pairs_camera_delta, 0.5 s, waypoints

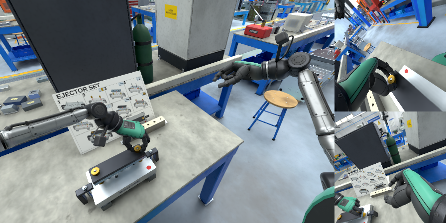R 185 -107 551, -83 51 23, -18 -64 75, 16, tips 15 25 124, 15 68 125, 6 44 74, -10 40 66, -22 39 60. L -113 143 593, 0 77 64, -98 14 -17, 20, tips 15 -27 124, 24 -61 125, 6 -61 125, -10 -42 56, -22 -42 51. Base. Head -15 39. Camera 638, 1 -76 -65

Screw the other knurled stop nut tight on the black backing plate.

R: position x=+1 y=+0 z=-1 grip=-1 thumb thumb_x=+0 thumb_y=+0 thumb_z=+0 index index_x=-1 index_y=+0 index_z=+0 middle middle_x=+0 middle_y=+0 middle_z=+0 ring ring_x=+0 ring_y=+0 ring_z=+0 little little_x=+0 little_y=+0 little_z=+0 | L: position x=+1 y=+0 z=-3 rotation rx=+0.0 ry=+33.3 rz=+28.2 grip=-15 thumb thumb_x=+2 thumb_y=-16 thumb_z=-4 index index_x=-1 index_y=+9 index_z=-3 middle middle_x=+0 middle_y=+8 middle_z=-3 ring ring_x=+0 ring_y=-2 ring_z=-1 little little_x=+0 little_y=+0 little_z=+0 | base forward=+0 left=+0 turn_left=+0.0 | head pan=+0.0 tilt=-0.1
